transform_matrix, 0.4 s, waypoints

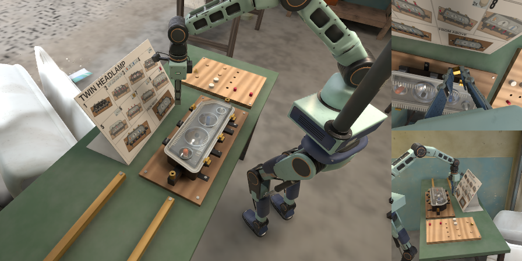R 365 518 121, 1 -1 -100, 89 -46 1, 20. Base. Camera -310 866 765, 56 -37 -74, -49 -87 6
matrix: 0.461 0.887 0.007 0.365 0.887 -0.461 -0.011 0.518 -0.006 0.011 -1.000 0.121; gripper: 0.020
base: 0.000 0.000 0.000

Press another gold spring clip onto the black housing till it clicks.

matrix: 0.761 0.648 0.004 0.257 0.648 -0.761 -0.001 0.609 0.003 0.003 -1.000 0.133; gripper: 0.007
